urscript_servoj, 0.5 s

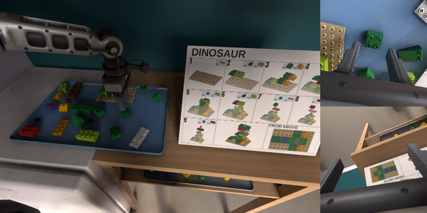R joints 12 125 5 134 -53 79 -142, 267 -303 233, 0 0 -100, 0 100 0, 110. L joints 106 49 -118 102 -83 73 -30, 447 242 70, 0 1 -100, -98 -19 0, 45. Torso joints 409. Base. Head 15 46. Camera 118 21 434, 67 18 -72, 26 -97 0
servoj([0.2140, 2.1742, 0.0820, 2.3427, -0.9252, 1.3817, -2.4732]) # right
rq_move(0) # right
servoj([1.8529, 0.8617, -2.0588, 1.7842, -1.4461, 1.2746, -0.5208]) # left
rq_move(150) # left
set_torso([0.409])
set_base([0.000, 0.000, 0.0000])
set_head([0.2598, 0.8008])

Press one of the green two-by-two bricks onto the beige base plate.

servoj([0.2148, 2.1744, 0.0826, 2.3419, -0.9243, 1.3827, -2.4737]) # right
servoj([1.8427, 0.8559, -2.0787, 1.7853, -1.4589, 1.2462, -0.5137]) # left
set_base([0.000, 0.000, -0.0001])
